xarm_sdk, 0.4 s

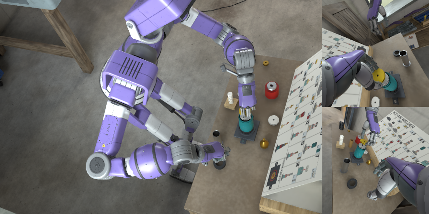R 382 -293 183, 1 0 -100, 71 71 0, 58, tips 15 10 124, 24 84 126, 6 83 125, -10 40 66. L 435 -53 167, 0 0 -100, -35 94 0, 39, tips 14 -17 124, 24 -71 126, 6 -70 125, -10 -43 56. Base. Camera 709 -817 1527, -38 42 -82, 91 35 -23
right.set_servo_cartesian([381.7, -292.7, 183.0, 179.8, 0.3, 134.9])
right.set_gripper_position(518)
right.move_thumb(14.9, 9.9, 124.3)
right.move_index(23.6, 83.7, 125.7)
right.move_middle(6.4, 83.1, 124.9)
right.move_ring(-10.0, 40.4, 66.0)
left.set_servo_cartesian([435.1, -53.0, 166.8, -179.9, 0.2, -159.8])
left.set_gripper_position(344)
left.move_thumb(14.5, -16.6, 124.4)
left.move_index(24.2, -71.1, 125.6)
left.move_middle(5.9, -70.0, 125.2)
left.move_ring(-10.0, -42.9, 55.6)
base.move(0.0, 0.0, 0.0)

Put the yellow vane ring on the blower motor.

right.set_servo_cartesian([381.8, -292.9, 182.8, 179.8, 0.3, 134.9])
right.move_thumb(15.0, 10.0, 124.3)
right.move_index(23.6, 83.9, 125.7)
right.move_middle(6.3, 83.2, 124.9)
right.move_ring(-10.0, 40.3, 65.3)
left.set_servo_cartesian([435.1, -53.0, 155.1, -179.9, 0.2, -159.8])
left.set_gripper_position(210)
left.move_thumb(14.8, -25.9, 123.3)
left.move_index(23.2, -67.1, 124.6)
left.move_middle(5.9, -65.8, 124.0)
left.move_ring(-10.0, -42.1, 56.1)
base.move(-0.1, 0.2, 0.0)
